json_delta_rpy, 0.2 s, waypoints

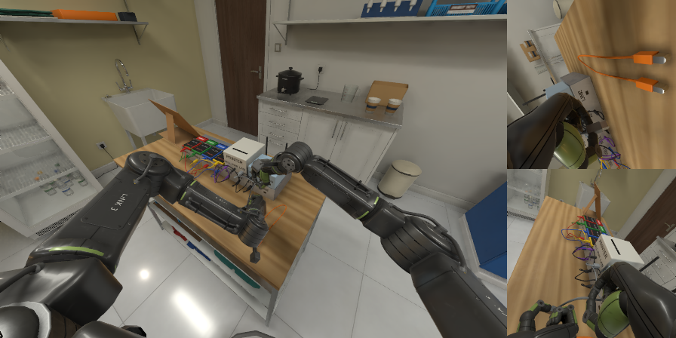R 534 132 194, -8 19 -98, 74 67 7, 0, tips 18 38 106, 20 47 107, 7 46 63, -10 44 56, -22 42 51. L 501 169 99, 48 75 -45, -73 63 27, 3, tips 18 -33 106, 18 -59 108, 6 -44 67, -10 -40 59, -21 -40 54. Base. Head 16 39. Camera 107 24 628, 75 21 -63, 27 -96 0

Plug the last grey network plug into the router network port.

{"right": {"position": {"x": 0.1, "y": -1.0, "z": -0.3}, "rotation": {"roll": 0.0, "pitch": 0.0, "yaw": 0.3}, "thumb": {"thumb_x": 1.1, "thumb_y": 9.2, "thumb_z": -5.2}, "index": {"index_x": 2.2, "index_y": -9.0, "index_z": -6.2}, "middle": {"middle_x": -0.1, "middle_y": -0.9, "middle_z": 0.0}, "ring": {"ring_x": -0.2, "ring_y": -0.7, "ring_z": 0.7}, "little": {"little_x": 0.3, "little_y": 0.0, "little_z": 0.0}}, "left": {"position": {"x": 0.8, "y": -0.7, "z": -0.5}, "grip": 0.00, "thumb": {"thumb_x": 2.0, "thumb_y": -20.0, "thumb_z": -11.9}, "index": {"index_x": 5.0, "index_y": 21.1, "index_z": -13.8}, "middle": {"middle_x": 0.0, "middle_y": -1.0, "middle_z": -3.3}, "ring": {"ring_x": -0.1, "ring_y": -0.8, "ring_z": -1.8}, "little": {"little_x": -0.2, "little_y": -1.0, "little_z": -1.9}}, "base": {"forward": -0.3, "left": 0.0, "turn_left": 0.0}}
